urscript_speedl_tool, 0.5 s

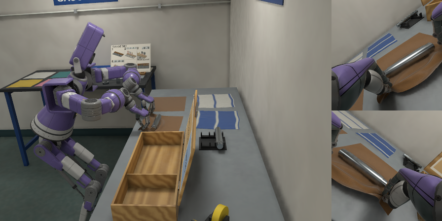R -177 725 1612, -1 100 0, 99 1 -11, 0, tips 16 44 122, 21 56 125, 5 52 124, -13 50 122. L -153 724 1810, 3 100 -1, -99 3 11, 0, tips 13 -41 125, 21 -49 125, 5 -50 126, -12 -47 122. Base. Camera 1628, -2 37 93, 100 6 0

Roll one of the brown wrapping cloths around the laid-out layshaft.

speedl(in_tool([0.000, 0.010, -0.013, 0.04, 0.01, 0.00]), a=5) # right
rq_move(255) # right
set_thumb([0.000, 0.000, 0.000]) # right
set_index([0.000, 0.000, 0.000]) # right
set_middle([0.000, 0.000, 0.000]) # right
set_ring([0.000, -0.003, 0.000]) # right
speedl(in_tool([-0.003, -0.014, -0.010, -0.05, -0.02, 0.00]), a=5) # left
rq_move(255) # left
set_thumb([0.000, 0.000, 0.000]) # left
set_index([0.000, 0.000, 0.000]) # left
set_middle([0.000, 0.000, 0.000]) # left
set_ring([0.000, 0.000, 0.000]) # left
set_base([0.000, 0.000, 0.000])
